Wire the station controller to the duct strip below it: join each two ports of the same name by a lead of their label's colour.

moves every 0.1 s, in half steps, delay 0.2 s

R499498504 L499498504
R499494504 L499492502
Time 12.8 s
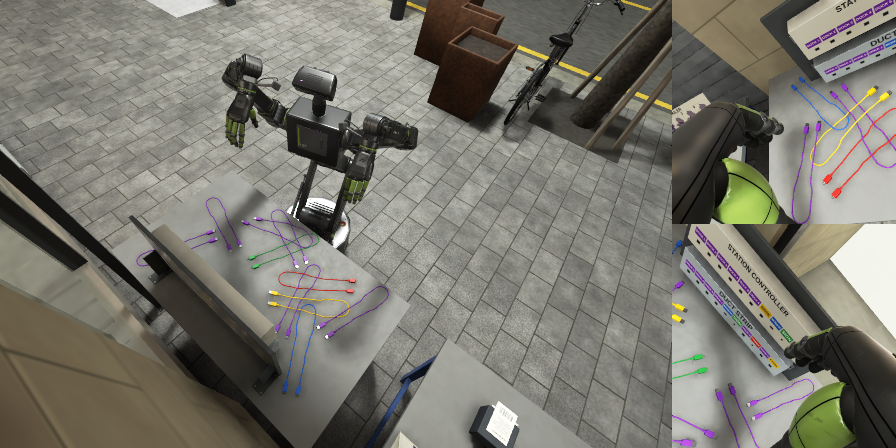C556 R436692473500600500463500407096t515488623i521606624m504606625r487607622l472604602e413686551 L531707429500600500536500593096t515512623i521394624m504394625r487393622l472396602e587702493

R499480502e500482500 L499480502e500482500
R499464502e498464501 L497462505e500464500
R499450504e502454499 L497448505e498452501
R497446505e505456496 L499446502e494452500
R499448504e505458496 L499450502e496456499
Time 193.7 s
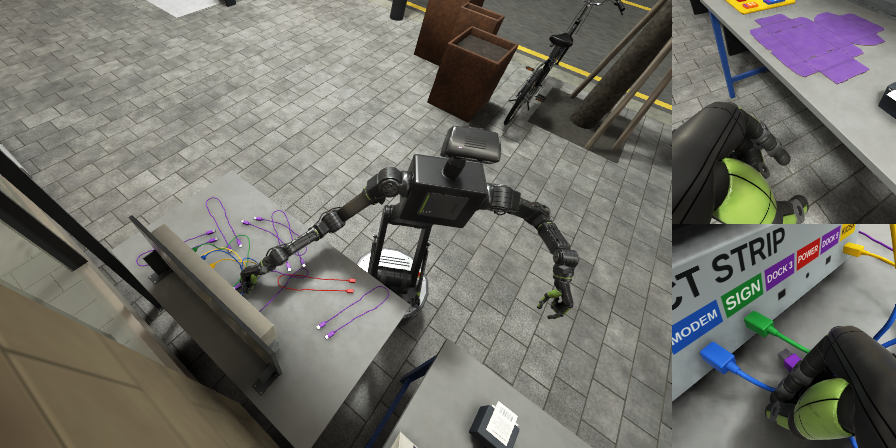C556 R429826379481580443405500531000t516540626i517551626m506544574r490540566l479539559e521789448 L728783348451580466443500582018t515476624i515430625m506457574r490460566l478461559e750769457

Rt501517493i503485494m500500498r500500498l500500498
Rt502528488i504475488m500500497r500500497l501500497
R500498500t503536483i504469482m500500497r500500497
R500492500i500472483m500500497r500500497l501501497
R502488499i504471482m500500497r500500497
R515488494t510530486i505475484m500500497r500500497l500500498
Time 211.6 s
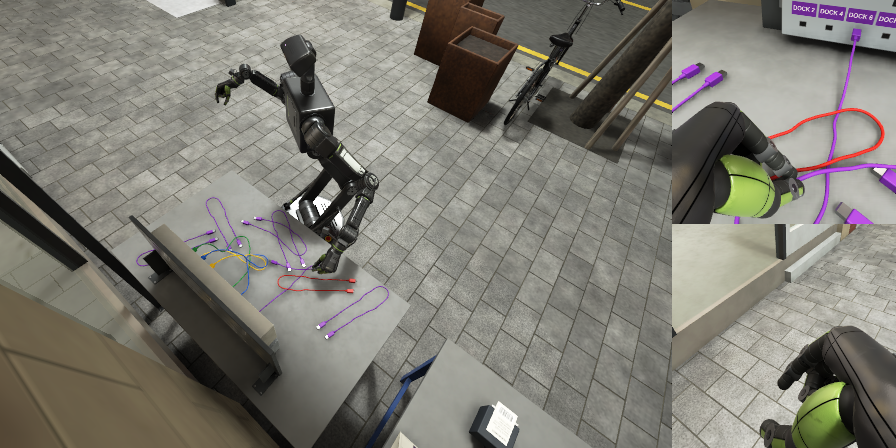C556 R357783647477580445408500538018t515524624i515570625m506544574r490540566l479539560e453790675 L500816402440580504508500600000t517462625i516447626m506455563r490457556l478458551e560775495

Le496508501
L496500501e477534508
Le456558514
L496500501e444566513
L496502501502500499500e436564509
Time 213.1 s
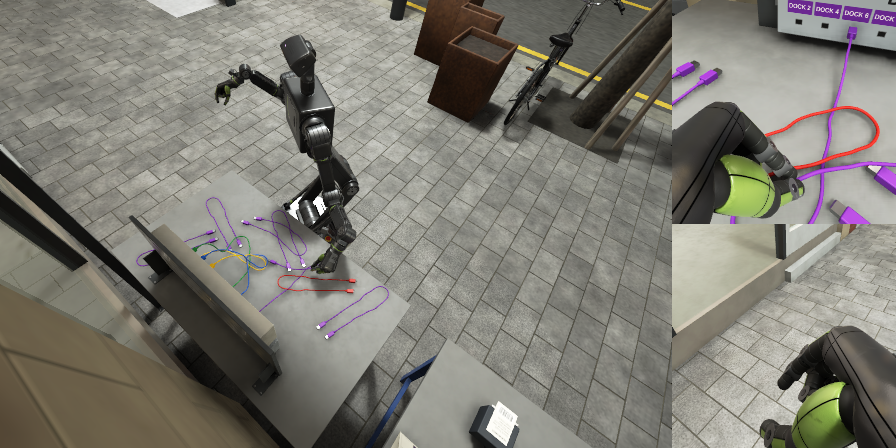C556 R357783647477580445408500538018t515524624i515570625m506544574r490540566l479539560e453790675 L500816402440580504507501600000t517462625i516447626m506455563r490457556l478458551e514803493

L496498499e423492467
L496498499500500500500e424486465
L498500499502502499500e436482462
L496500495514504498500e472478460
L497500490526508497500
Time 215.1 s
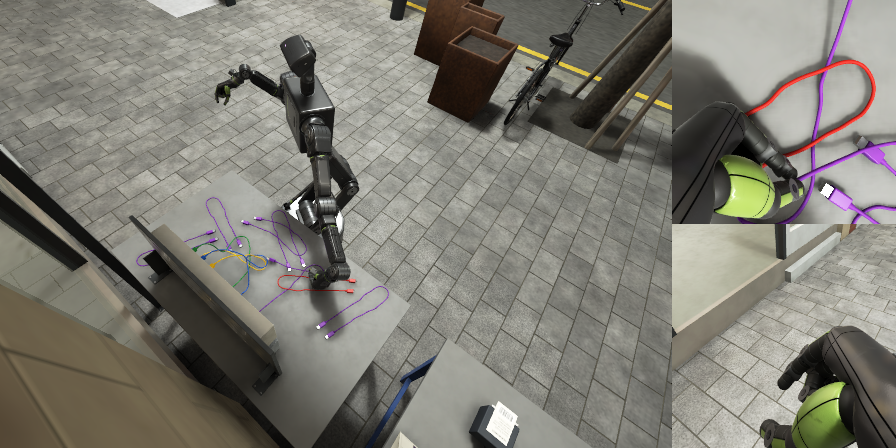C556 R357783647477580445408500538018t515524624i515570625m506544574r490540566l479539560e453790675 L498818396460554574520426564000t517462625i516447626m506455563r490457556l478458551e511763449

Lt499481493i502521492
Lt498484494i500517493
L500498500500500500500t497487496i499514495
Lt496485495
L501498502t500486496i496507497
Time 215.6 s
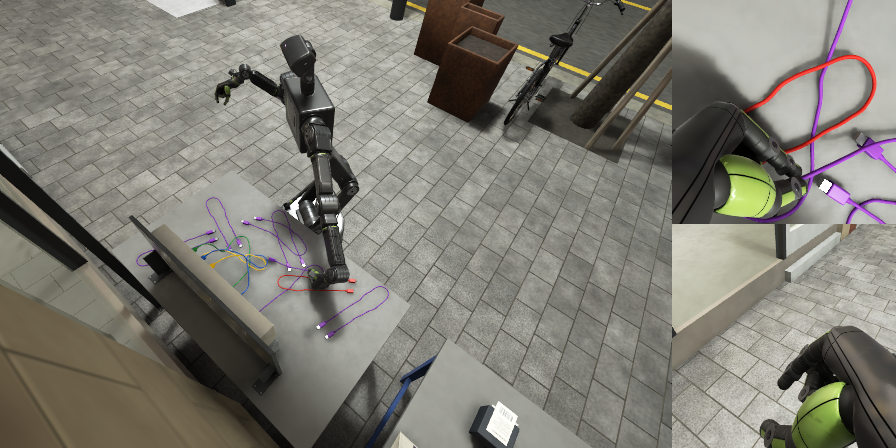C556 R357783647477580445408500538018t515524624i515570625m506544574r490540566l479539560e453790675 L499818397461551576519424561000t516460625i523455624m506455563r490457556l478458551e512757447

Lt503484495i499511495
Lt504482494i501514494
Lt503497500i498497501m500500502r500501502l501500502
Lm500501506r500502505l501501504
Lm500501508r500502507l501502506
Lt504488496i501508497m500501505r500501504
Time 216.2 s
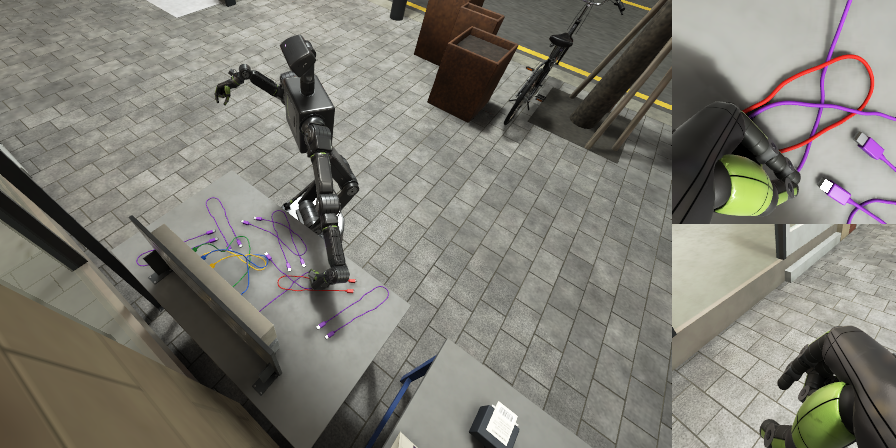C556 R357783647477580445408500538018t515524624i515570625m506544574r490540566l479539560e453790675 L499819397461551576519423561000t511460625i517451625m506455564r490458557l478458552e513757446

Lt503491497i501506498m500499498r500499498l500500499
Lt503495498i500503499m500500498r500499498l500499498
Li501503499m501500500r501500500l500500499
Lm500500502r500501502l501500502
Lt503494498
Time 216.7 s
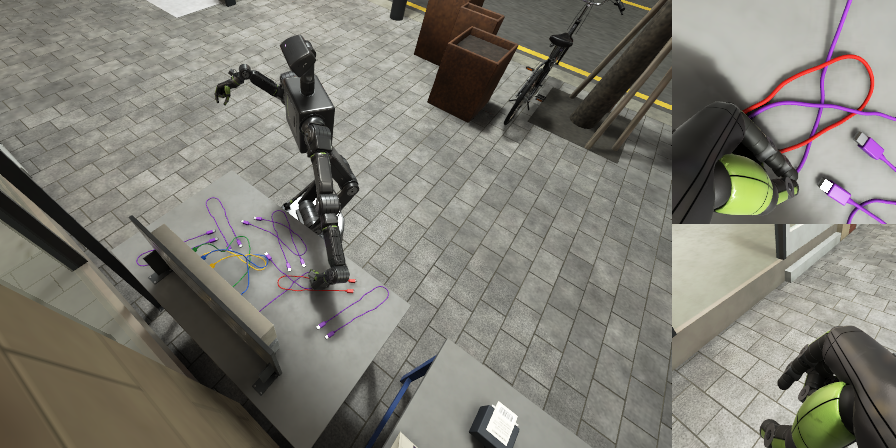C556 R357783647477580445408500538018t515524624i515570625m506544574r490540566l479539560e453790675 L499819397461551576519423561000t512459625i517449625m507456569r490459561l478460555e512757446

Li501504499l501500500
L498490499498502501500t502496498i500502499
L495474497490506503500t502505500i499494501m500501502r500500501l500501501
L494460500487510504500t502515500i498484501m500501504r500501503l500501503
L493458506485510506500t502517500i498479501m500500505r500501504l500501504
L483448507482514509500r500500502l500500502
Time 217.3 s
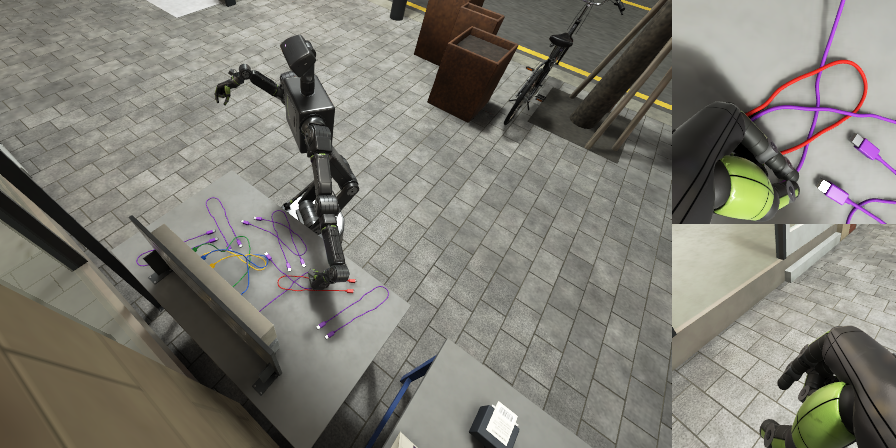C556 R357783647477580445408500538018t515524624i515570625m506544574r490540566l479539560e453790675 L498814396463555575523427565000t514464624i517445627m506457571r490460563l479461557e510764449

L474442511478516510500i499491499r500500502l500500501e494544524
L459444516475518513500e514546529
L444456524475520513500t501500500e515546533
L435470526475520515500e505542532
L429484528474520518500e501540533
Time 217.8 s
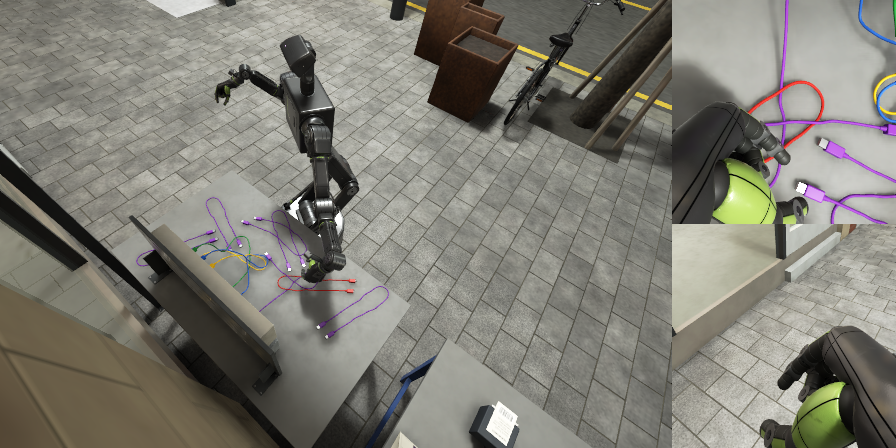C556 R357783647477580445408500538018t515524624i515570625m506544574r490540566l479539560e453790675 L491803398468566568538443573020t514477624i515429626m506456574r490460566l478461559e509774454

L426498526474520520500e505538534
L428508526477518521500e509536533
L433520527477518521500e513534534
L437530528477520521500e511532534
L441538527477520523500e497534536
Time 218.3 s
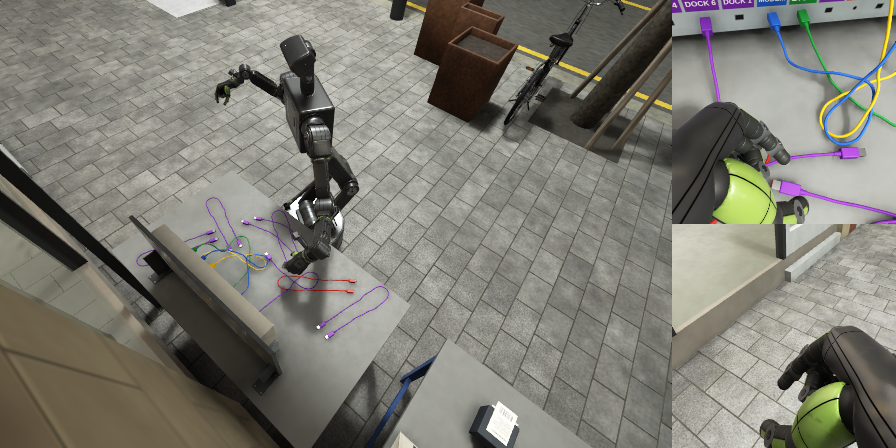C556 R357784647477580445408500538018t515524624i515570625m506544574r490540566l479539560e453790675 L470802406469577556561471574019t515477624i515429626m506456574r490460566l478461559e511786465

L447546525479518522500
L456550522481518522500
L468552519484516519500
L483538513489510513500
L493516506
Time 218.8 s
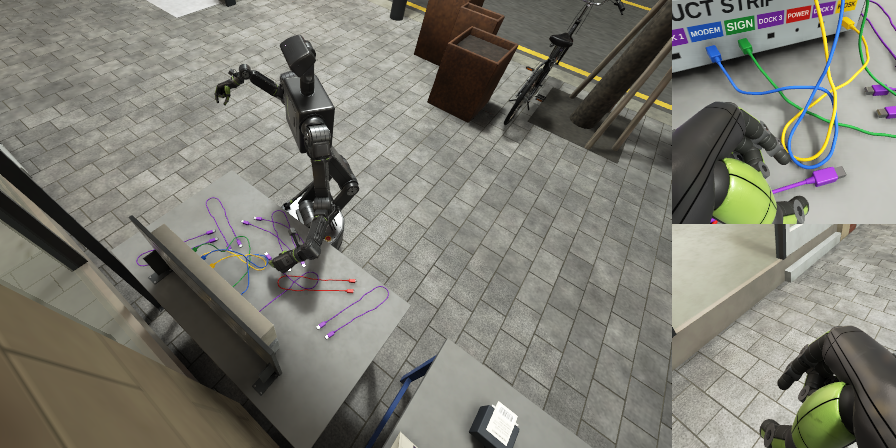C556 R357783647477580445408500538018t515524624i515570625m506544574r490540566l479539560e453790675 L458813411464580548576495565019t515477624i515429626m506456574r490460566l478461559e509793473

L501502502
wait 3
L502498499
L504498501
hold
hold
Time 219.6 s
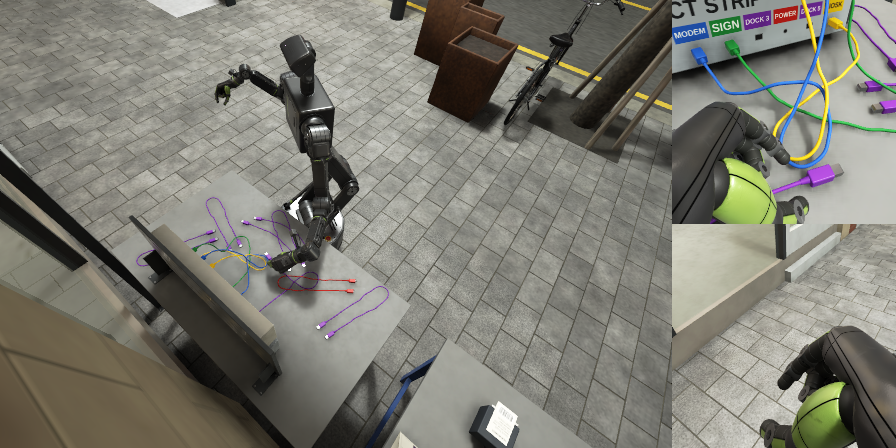C556 R357783647477580445408500538018t515524624i515570625m506544574r490540566l479539560e453790675 L456817412462580547578500563019t515477624i515429626m506456574r490460566l478461559e508795475

L500498500
hold
L498502499t500499500i500502500
L489524499500498500500t500494499i500507499m500500499r500500499
L481542499500496500500t500496500i500504500m500501500r500499500
L484534502500496500500t501492498i501508498m500500499r500500499
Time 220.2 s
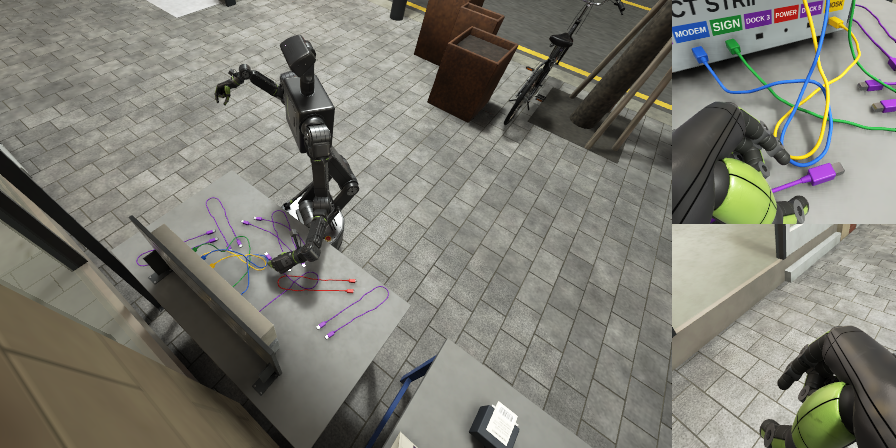C556 R357783647477580445408500538018t515524624i515570625m506544574r490540566l479539560e453790675 L456818412462580547578500563019t515476624i515430626m506456574r490460566l478461559e508795475

L491514505t500502500i500499500m500500501r500500501
L489502513t501494499i501507498m500500499r500500499l501500499
L485500521t499503501i499497501m500500501r500500501l501500500
L484498523t500494499i500506499m500500499r500500499l500500499
L485500521t499503501i499496501m500500501r500500501l500500501
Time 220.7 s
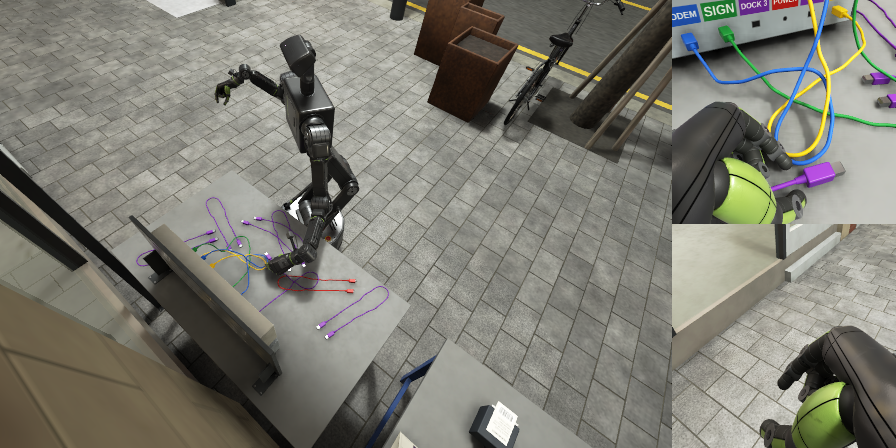C556 R357783647477580445408500538018t515524624i515570625m506544574r490540566l479539560e453790675 L452824414461580546576500565008t516470623i516437624m506457574r490460566l479461559e506797478

L491504511
L497508503
L500504500
hold
Lt499502500
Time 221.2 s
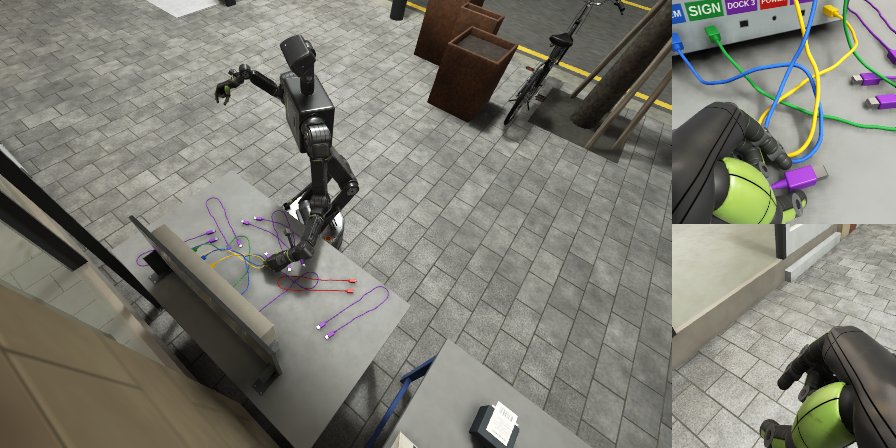C556 R357783647477580445408500538018t515524624i515570625m506544574r490540566l479539560e453790675 L450825417461580546576500565011t516472624i515435625m506457575r490460566l479461560e506799481

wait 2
L502502501t499503501
Lt499498501i500503501
Lt499497500i500504500
L502502501t499495500i500505500
Lt499494500i500507500
hold
Lt499498500
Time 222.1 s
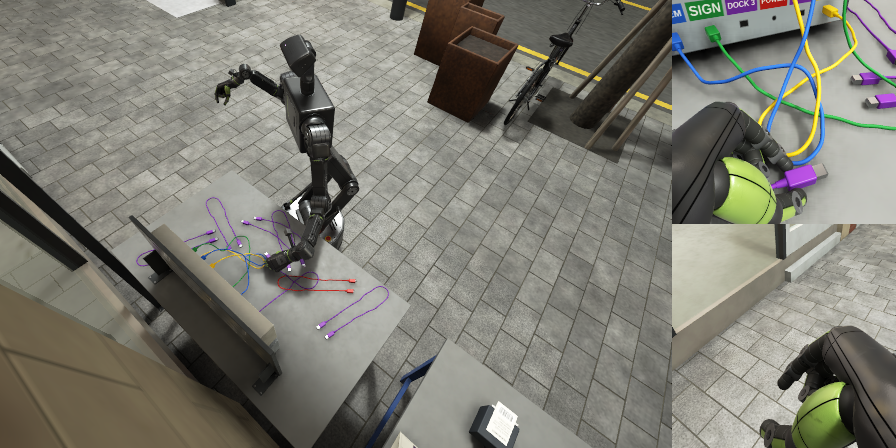C556 R357784647477580445408500538018t515524624i515570625m506544574r490540566l479539560e453790675 L450825417461580546576500565006t516468625i515439626m506457575r490460566l479461560e506799481

Lt501486496i503516495m500500498r500500498l500500499
Lt502474490i505527488m500500497r500500497l501500497
Lt503466485i507534483m500500497
Lm500500497r500500497l501499497
Li506532483m500500497r500500497l501500497
